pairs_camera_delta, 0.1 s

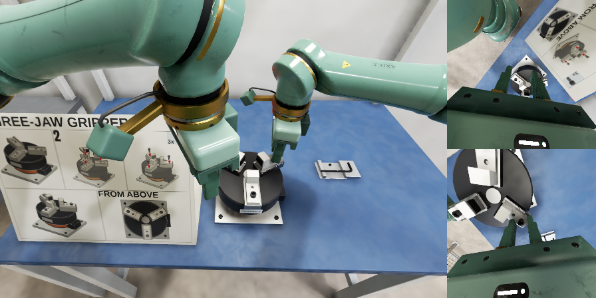R 128 9 498, 0 68 73, 18 -72 67, 24. L -30 43 302, 0 68 74, -48 -65 60, 39. Base. Camera 511, 0 -68 -74

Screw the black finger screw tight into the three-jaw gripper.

R: position x=+0 y=+0 z=+0 rotation rx=+0.0 ry=-17.6 rz=-19.1 | L: position x=+0 y=+0 z=+0 | base forward=+0 left=+0 turn_left=+0.0
